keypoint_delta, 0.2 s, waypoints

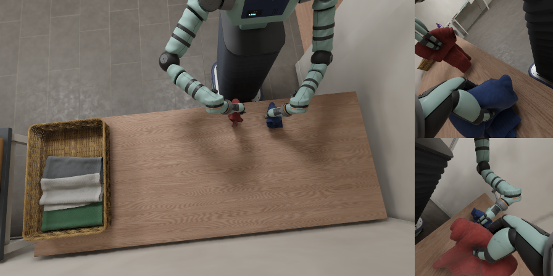R 129 1040 337, 9 100 1, 99 -9 6, 12, tips 12 25 105, 18 49 106, 3 49 105. L 328 1145 347, 17 99 1, 98 -17 8, 14, tips 13 -26 104, 18 -51 105, 4 -53 105. Base. Camera 1186, -1 98 20, 100 1 0

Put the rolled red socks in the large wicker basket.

R496513498502500500478503499t502513496i499492497m500496499 L502491500484503499510498501t501489497i499507498m500504498
